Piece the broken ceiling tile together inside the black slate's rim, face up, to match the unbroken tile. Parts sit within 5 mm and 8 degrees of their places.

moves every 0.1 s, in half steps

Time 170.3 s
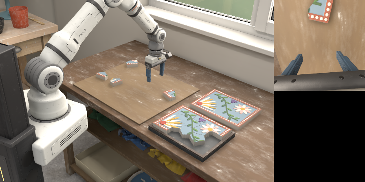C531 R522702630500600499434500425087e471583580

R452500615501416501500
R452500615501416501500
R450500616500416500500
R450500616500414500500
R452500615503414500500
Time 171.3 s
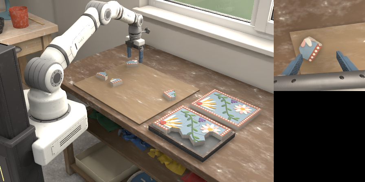C531 R498705688500600500569500428087e457612610

R483524541501470499500
R491520522501484499500
hold
R501500501
R500500500
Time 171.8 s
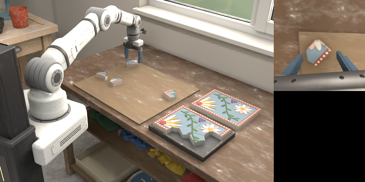C531 R496708692501600500577500436087e456620613

hold
R499504499
R499512499
R499516499
R500518500
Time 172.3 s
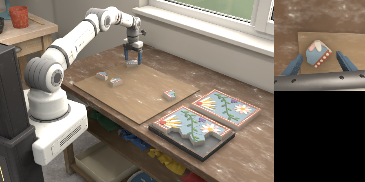C531 R496710692500600500577500436087e456621614

R500514500
R500508500
R500502500500500500472
hold
hold
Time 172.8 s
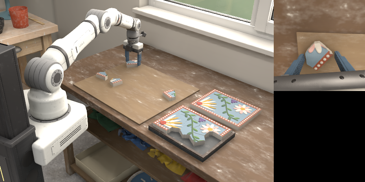C531 R496712692500600500577500436077e456623614

hold
hold
hold
R499492499
R499478499
R501462496
